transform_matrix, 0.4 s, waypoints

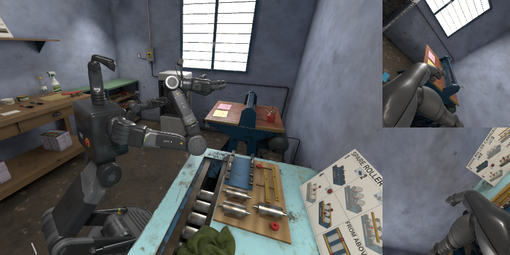R 452 -377 497, 99 9 9, 10 -97 -21, 96, tips 15 -12 123, 23 106 124, 6 106 125, -10 40 69, -22 38 63. L 522 143 259, 65 -75 10, -76 -65 4, 96, tips 15 12 123, 21 -106 124, 4 -106 125, -13 -107 122, -28 -104 102. Base. Camera -271 -939 651, 65 64 -42, 71 -70 3
right matrix: -0.069 0.102 0.992 0.452 -0.214 -0.973 0.086 -0.377 0.974 -0.207 0.089 0.497; gripper: 0.096; thumb: 0.015 -0.012 0.123; index: 0.023 0.106 0.124; middle: 0.006 0.106 0.125; ring: -0.010 0.040 0.069; little: -0.022 0.038 0.063
left matrix: -0.033 -0.758 0.651 0.522 0.102 -0.651 -0.752 0.143 0.994 0.042 0.099 0.259; gripper: 0.096; thumb: 0.015 0.012 0.123; index: 0.021 -0.106 0.124; middle: 0.004 -0.106 0.125; ring: -0.013 -0.107 0.122; little: -0.028 -0.104 0.102
base: 0.000 0.000 0.000

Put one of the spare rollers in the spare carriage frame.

right matrix: 0.193 0.012 0.981 0.470 0.132 -0.991 -0.014 -0.495 0.972 0.132 -0.193 0.455; ring: -0.010 0.040 0.066; little: -0.021 0.039 0.060
